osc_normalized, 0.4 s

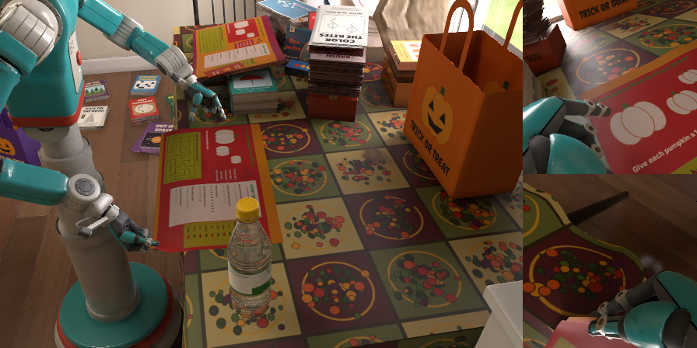R 222 -371 782, 90 -44 0, 0 0 -100, 0, tips 8 28 83, 13 33 83, 4 29 47, -6 26 41, -14 26 37. L 350 -9 818, -4 -61 -79, -100 6 1, 46, tips 13 9 81, 14 -70 82, 4 -23 48, -6 -23 42, -13 -23 39. Camera 326 -1000 1432, 12 77 -63, 99 -16 -1

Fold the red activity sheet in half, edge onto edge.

[0.001, 0.005, 0.076, -0.222, 0.020, 0.000, 1.00, 0.000, 0.000, 0.000, 0.000, 0.000, 0.000, 0.000, 0.001, -0.007, 0.000, 0.006, -0.006, -0.001, 0.003, -0.006, 0.000, 0.000, 0.000, 0.000, 0.000, 0.000, -0.45, 0.000, 0.000, 0.000, 0.000, 0.000, 0.000, 0.000, 0.000, 0.000, 0.000, 0.000, 0.000, 0.000, 0.000, 0.000]
